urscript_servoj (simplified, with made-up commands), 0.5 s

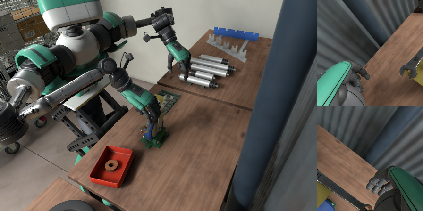R joints 100 58 -76 123 -110 79 -120, 486 -131 231, -1 9 -100, 99 12 1, 38, tips 15 20 124, 21 73 126, 4 73 125, -13 74 122, -28 76 109. L joints 99 57 -73 123 73 -81 50, 475 128 243, 0 0 -100, -96 27 0, 47, tips 15 -4 123, 15 -90 124, 6 -44 74, -10 -40 66, -22 -39 59. Torso joints 236. Base. Camera 852 -610 772, -42 64 -64, 86 51 -6
right: servoj([1.7368, 1.0154, -1.3234, 2.1407, -1.9177, 1.3760, -2.0927])
right: rq_move(155)
right: set_thumb([0.015, 0.020, 0.124])
right: set_index([0.021, 0.073, 0.126])
right: set_middle([0.004, 0.073, 0.125])
right: set_ring([-0.013, 0.074, 0.122])
right: set_little([-0.028, 0.076, 0.109])
left: servoj([1.7333, 0.9987, -1.2697, 2.1469, 1.2680, -1.4174, 0.8813])
left: rq_move(130)
left: set_thumb([0.015, -0.004, 0.123])
left: set_index([0.015, -0.090, 0.124])
left: set_middle([0.006, -0.044, 0.074])
left: set_ring([-0.010, -0.040, 0.066])
left: set_little([-0.022, -0.039, 0.059])
set_torso([0.236])
set_base([0.000, 0.000, 0.0000])

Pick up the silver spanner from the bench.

right: servoj([1.7135, 0.8185, -1.3868, 2.1208, -2.0410, 1.3878, -1.9195])
right: rq_move(156)
right: set_thumb([0.015, 0.021, 0.124])
right: set_index([0.021, 0.074, 0.126])
right: set_middle([0.004, 0.074, 0.125])
left: servoj([1.6775, 1.3352, -1.1633, 2.0872, 1.5455, -1.3005, 0.3477])
left: set_index([0.015, -0.089, 0.124])
left: set_little([-0.022, -0.040, 0.059])
set_torso([0.235])
